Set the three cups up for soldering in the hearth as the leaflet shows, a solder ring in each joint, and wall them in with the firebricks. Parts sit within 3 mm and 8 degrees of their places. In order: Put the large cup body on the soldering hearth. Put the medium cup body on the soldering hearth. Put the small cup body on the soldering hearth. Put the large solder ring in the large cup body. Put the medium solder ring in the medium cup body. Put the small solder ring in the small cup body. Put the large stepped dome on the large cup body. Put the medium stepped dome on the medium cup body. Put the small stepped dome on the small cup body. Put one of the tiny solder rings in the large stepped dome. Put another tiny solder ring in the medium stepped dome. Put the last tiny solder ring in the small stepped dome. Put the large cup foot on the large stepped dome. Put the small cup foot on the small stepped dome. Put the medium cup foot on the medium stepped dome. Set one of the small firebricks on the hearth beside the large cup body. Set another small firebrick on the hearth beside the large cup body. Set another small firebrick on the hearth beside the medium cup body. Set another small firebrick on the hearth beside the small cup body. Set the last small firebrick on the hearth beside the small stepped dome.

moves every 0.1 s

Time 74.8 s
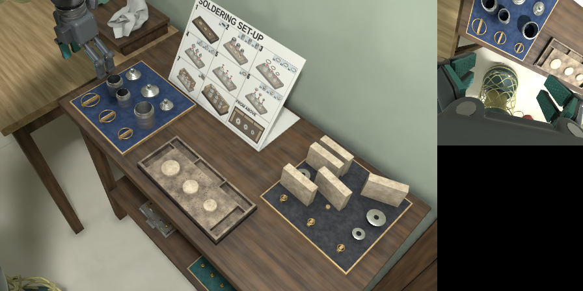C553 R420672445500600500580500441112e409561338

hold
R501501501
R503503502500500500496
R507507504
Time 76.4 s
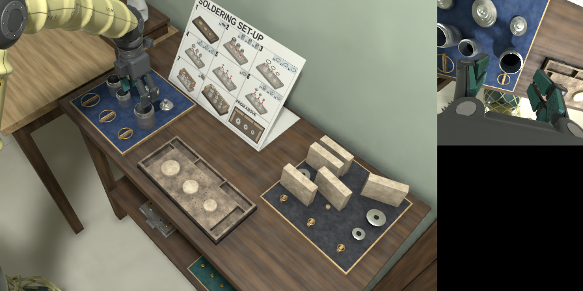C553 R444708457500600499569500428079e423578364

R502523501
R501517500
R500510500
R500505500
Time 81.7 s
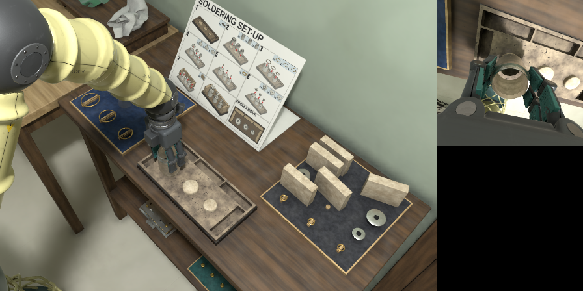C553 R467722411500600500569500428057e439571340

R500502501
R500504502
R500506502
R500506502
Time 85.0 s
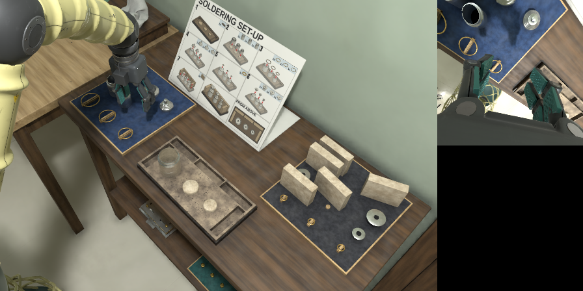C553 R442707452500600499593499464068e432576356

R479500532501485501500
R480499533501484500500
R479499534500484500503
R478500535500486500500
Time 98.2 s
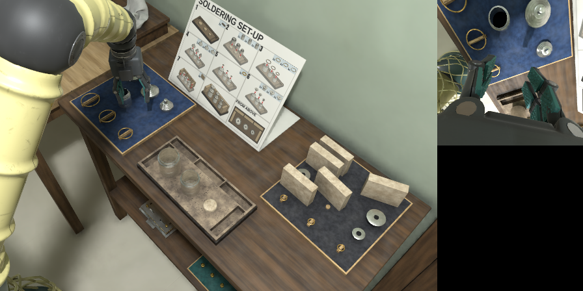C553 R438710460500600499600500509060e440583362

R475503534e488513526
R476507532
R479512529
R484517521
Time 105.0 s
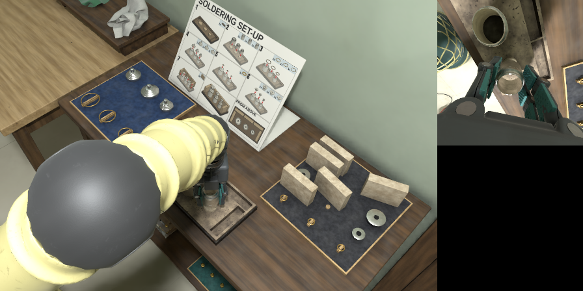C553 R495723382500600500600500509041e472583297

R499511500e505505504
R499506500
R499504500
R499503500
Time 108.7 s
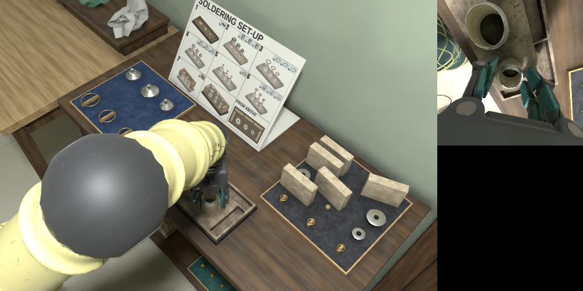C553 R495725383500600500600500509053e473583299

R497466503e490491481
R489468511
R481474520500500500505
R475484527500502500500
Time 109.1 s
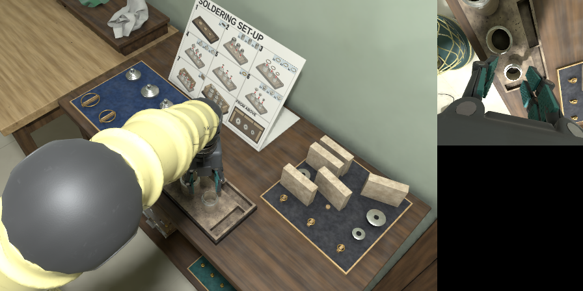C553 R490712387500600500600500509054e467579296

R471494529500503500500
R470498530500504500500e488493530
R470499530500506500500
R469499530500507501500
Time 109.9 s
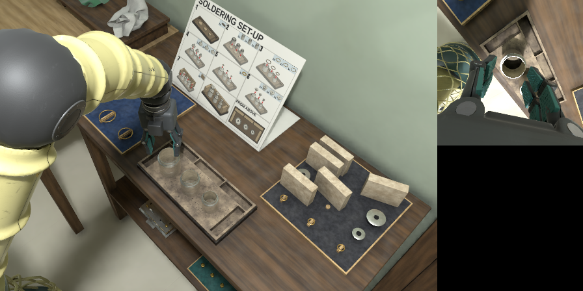C553 R463710413500600500599500489060e451572325

R471501530500510501500
R470502531500511501500
R469502531501511500500
R469501531501512500500
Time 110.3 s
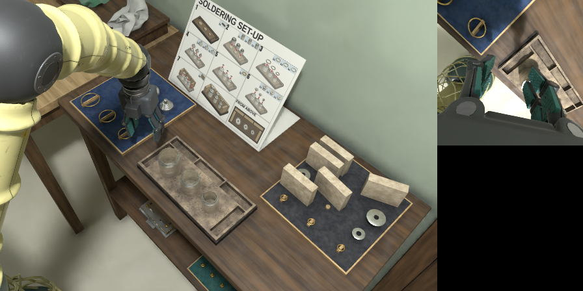C553 R450711427500600500596500472063e441571339

R470500531501512500500
R470500531500511500500
R468499530500511501505
R468498529501512501500
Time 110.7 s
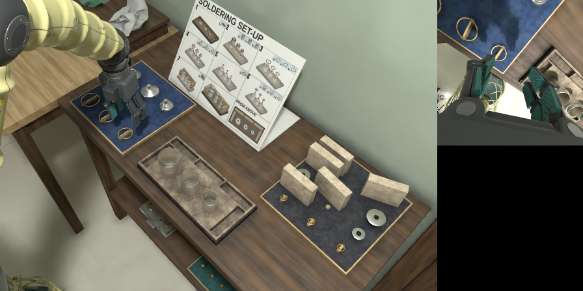C553 R436711441500600499590500456067e428572352

R468498528501511500500
R469498529500510500500e475505522
R470498531500510500500
R471501532501509500500
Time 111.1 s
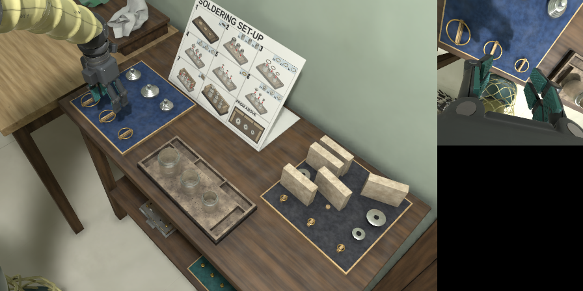C553 R422710454500600499581499441068e416574362

R471504531501509500500
R472506529500508501500
R472507529500507501505e484513522
R471511529501506500500e495516522
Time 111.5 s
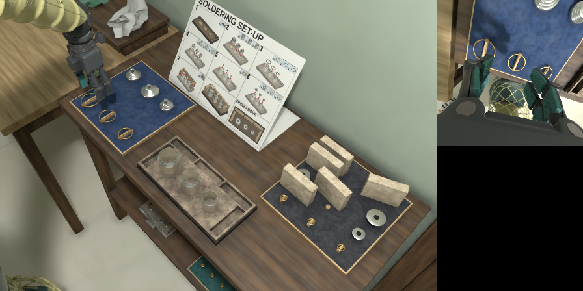C553 R409712467500600499573500431072e406580373

R471515527501504500500e502519523
R478523523501503500500e505522523
R485529518e510524523
R491529510
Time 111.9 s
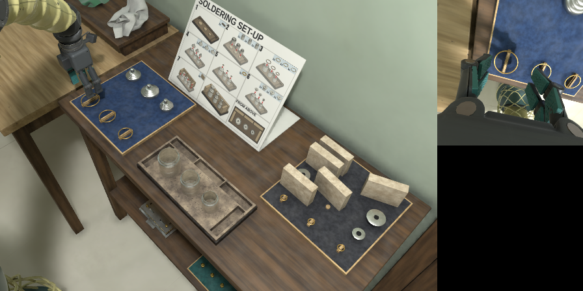C553 R399722478500600500569500428073e407589384

R497525503e504514513
R498518499500501500503e507510508
R499512499500501500503
R500508500501500500496e509505502
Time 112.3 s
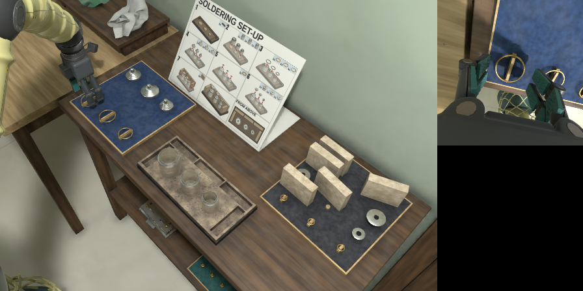C553 R398730479500600499569499427076e409594388

R500504500
R500501500
hold
hold
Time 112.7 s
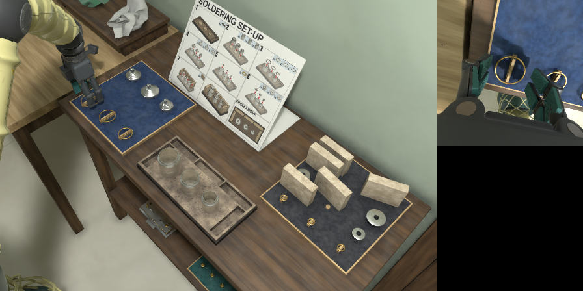C553 R398732479500600500569500427071e411595388

R500502500
R501504500
R500505500
R499505499
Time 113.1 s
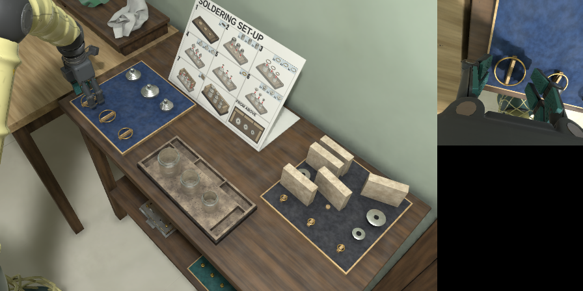C553 R398733479500600500569500427071e411596389

R499505499
R500505500
R500505500
R500503500
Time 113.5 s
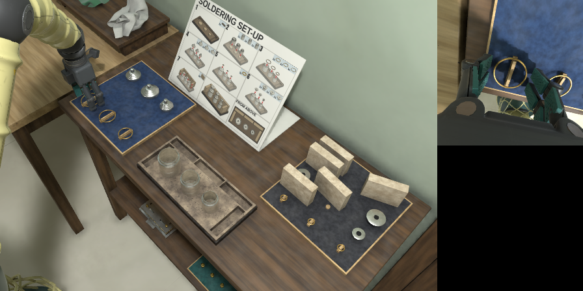C553 R398735479500600500569500427071e411597390

R500502500
R500502500500500500492
Re505502501
hold
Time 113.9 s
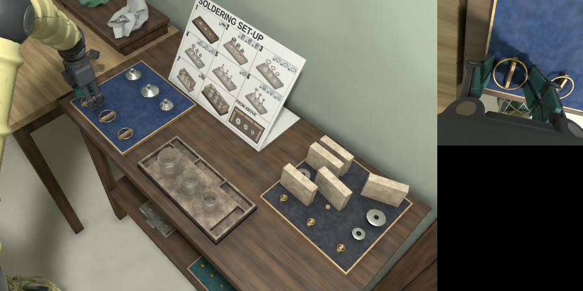C553 R398736479500600500569500427063e412598391

hold
hold
R499500500500500500491
R500500500
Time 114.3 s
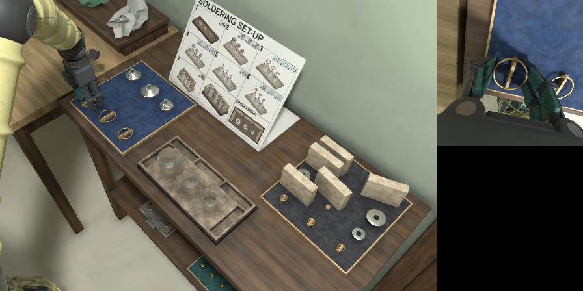C553 R398736479500600500569500427057e412598391

hold
hold
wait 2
R500497500
R500494500
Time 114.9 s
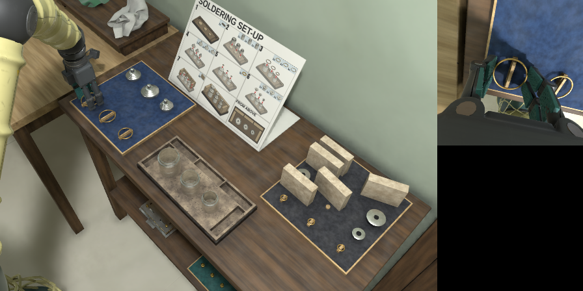C553 R398736479500600500569500427057e412597390

R500489500
R500484500
R500476499
R500470498
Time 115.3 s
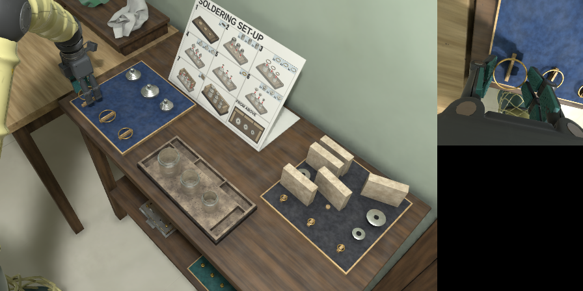C553 R398729479500600500569500427057e412594387

R506466494
R513465488
R521471480
R527479473e522482472
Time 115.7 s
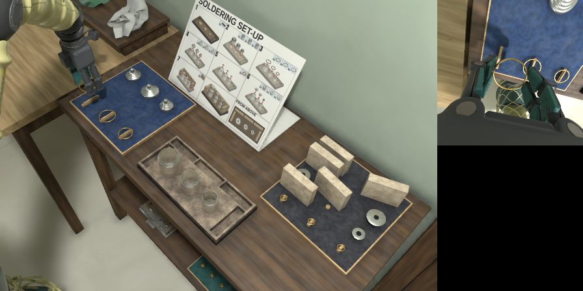C553 R405713472500600501569500427057e415585377

R531488470
R533495469
R533499470
R532500471499500500500
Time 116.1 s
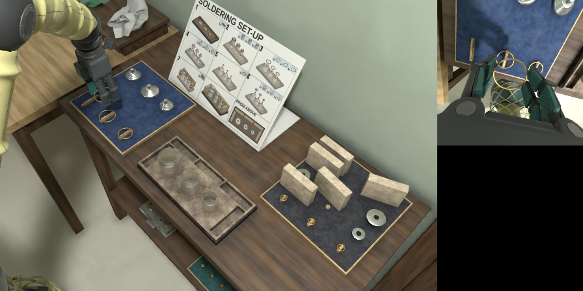C553 R419711458500600501569500427057e425579365

R532499471
R532499469e521493475
R532498468
R532498469
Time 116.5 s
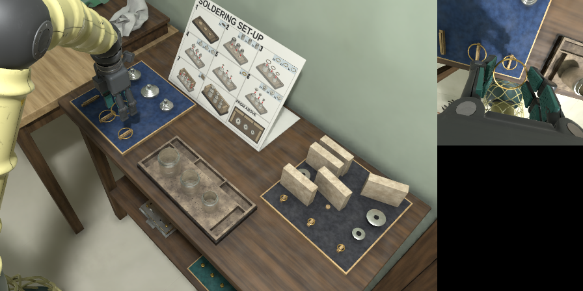C553 R434711444500600501569501427057e434576354

R532498470
R532497471e519496473
R531498471
R530500470
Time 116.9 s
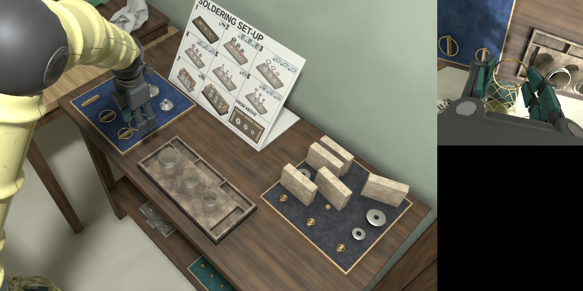C553 R448710431500600500569501427057e442573342

R529501470
R529501469
R529503470e516500475
R526505473
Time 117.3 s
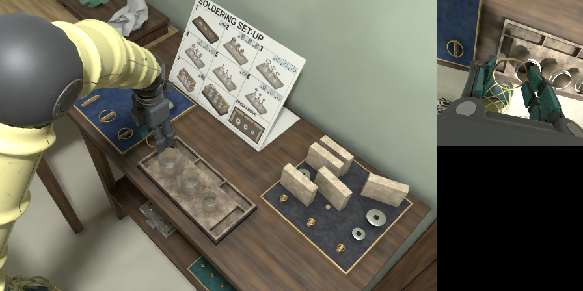C553 R461711418499600500569501427057e450573330

R522508479
R515510486
R508510492
R503508496
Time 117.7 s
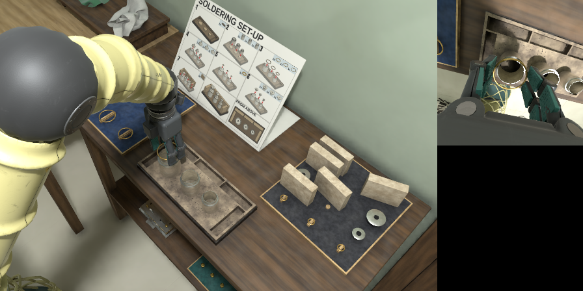C553 R467715412500600500569500427057e454574326

R500506498
R498504499
R499502500
R499502500
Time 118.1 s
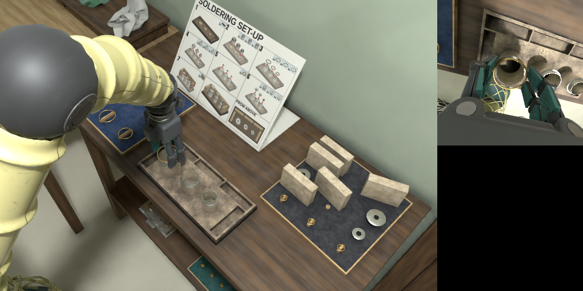C553 R467717412500600500569500427057e454574328

R499503500
hold
R500501500
hold
hold
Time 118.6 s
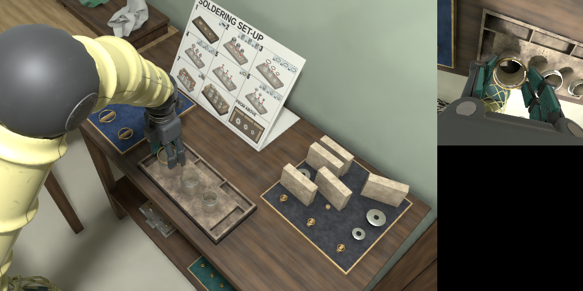C553 R467718412500600500569500427057e454575328

hold
R500501500
hold
R500502500
R500502500
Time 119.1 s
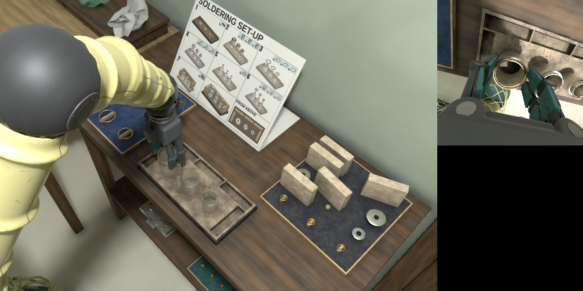C553 R467719412500600500569500427057e454575329

R499503500
R499503501
R500503501
hold
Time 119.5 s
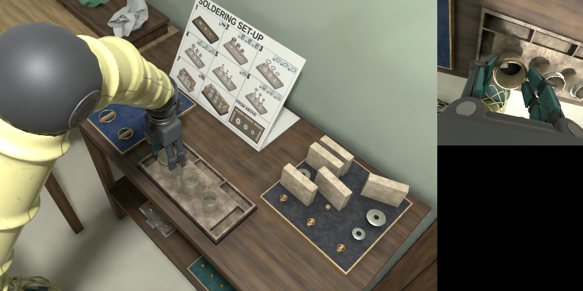C553 R467720412500600500569500427057e454575330

hold
R499500500
hold
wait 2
R500500500500500500515
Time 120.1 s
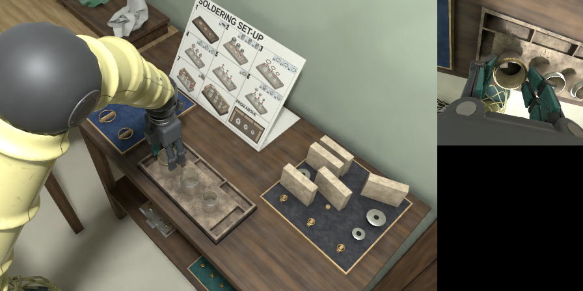C553 R467720412500600500569500427057e454575330

R500500500500500500511
hold
hold
hold
hold
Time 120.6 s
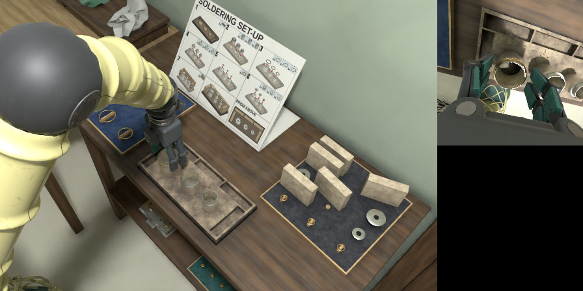C553 R467720412500600500569500427068e454575330

R499497501
R499493501e502499494
R497486502
R494482504
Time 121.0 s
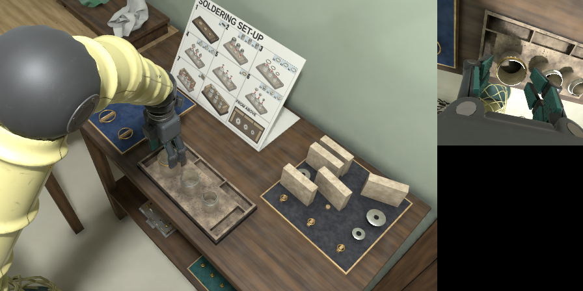C553 R466716412500600500569500427068e454575328

R486484513
R478490522
R472496528
R467499530e485501526
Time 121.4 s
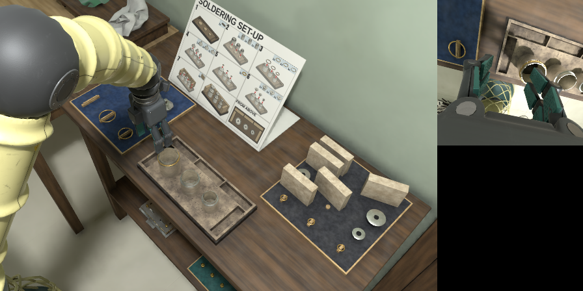C553 R456712422500600500569500427068e448573333

R467500530
R468500529
R469501529
R469501530
